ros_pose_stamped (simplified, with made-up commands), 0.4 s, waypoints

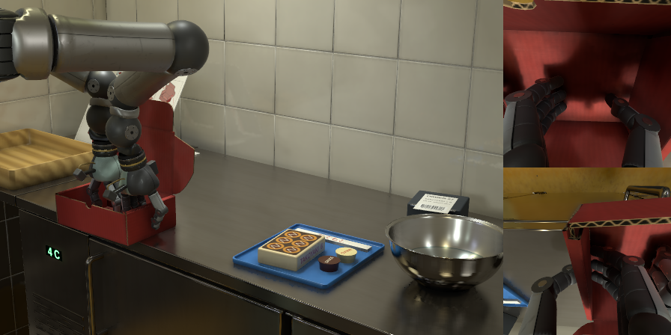R 524 -97 30, 24 -6 -97, -6 99 -8, 5, tips 0 -11 142, 23 13 145, 0 12 144, -23 11 145. L 525 56 20, 1 -1 -100, -2 100 -1, 59, tips 0 37 144, 23 -44 146, 0 -40 146, -23 -40 146. Base. Camera -558 -1325 632, 73 63 -28, 65 -76 0
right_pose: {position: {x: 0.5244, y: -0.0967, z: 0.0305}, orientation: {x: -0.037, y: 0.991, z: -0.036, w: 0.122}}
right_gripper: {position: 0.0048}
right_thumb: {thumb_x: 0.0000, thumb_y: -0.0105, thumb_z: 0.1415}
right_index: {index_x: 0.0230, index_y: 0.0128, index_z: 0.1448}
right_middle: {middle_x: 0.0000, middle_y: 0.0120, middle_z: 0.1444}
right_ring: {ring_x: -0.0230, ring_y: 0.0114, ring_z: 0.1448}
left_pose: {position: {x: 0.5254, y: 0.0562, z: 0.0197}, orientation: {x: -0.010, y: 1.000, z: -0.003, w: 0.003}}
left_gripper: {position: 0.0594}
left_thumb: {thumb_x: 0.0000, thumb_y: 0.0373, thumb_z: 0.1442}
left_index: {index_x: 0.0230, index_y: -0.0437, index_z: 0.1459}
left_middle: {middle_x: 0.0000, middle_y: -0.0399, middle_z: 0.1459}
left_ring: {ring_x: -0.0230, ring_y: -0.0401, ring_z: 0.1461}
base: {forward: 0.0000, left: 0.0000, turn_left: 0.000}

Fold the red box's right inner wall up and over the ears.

right_pose: {position: {x: 0.5256, y: -0.0943, z: 0.0309}, orientation: {x: -0.031, y: 0.992, z: 0.007, w: 0.119}}
right_gripper: {position: 0.0001}
right_thumb: {thumb_x: 0.0000, thumb_y: 0.0051, thumb_z: 0.1345}
right_index: {index_x: 0.0230, index_y: 0.0062, index_z: 0.1419}
right_middle: {middle_x: 0.0000, middle_y: 0.0071, middle_z: 0.1423}
right_ring: {ring_x: -0.0230, ring_y: 0.0034, ring_z: 0.1420}
left_pose: {position: {x: 0.5239, y: 0.0610, z: 0.0090}, orientation: {x: -0.010, y: 1.000, z: 0.006, w: 0.003}}
left_gripper: {position: 0.0650}
left_thumb: {thumb_x: 0.0000, thumb_y: 0.0421, thumb_z: 0.1444}
left_index: {index_x: 0.0230, index_y: -0.0407, index_z: 0.1462}
left_middle: {middle_x: 0.0000, middle_y: -0.0406, middle_z: 0.1463}
left_ring: {ring_x: -0.0230, ring_y: -0.0409, ring_z: 0.1465}
base: {forward: -0.0001, left: 0.0001, turn_left: 0.000}
